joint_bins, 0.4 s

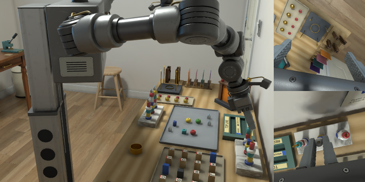R joints 105 34 -123 95 -61 -14 -11, 634 -325 142, 38 -14 -91, -34 -94 0, 15. L joints -32 135 40 116 -70 32 149, 447 380 334, 0 0 -100, 0 100 0, 110. Torso joints 747. Camera 200 -1146 592, 6 93 -36, 100 -6 0

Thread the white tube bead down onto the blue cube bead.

114 127 127 122 138 119 124 23 128 128 128 128 128 128 128 255 128
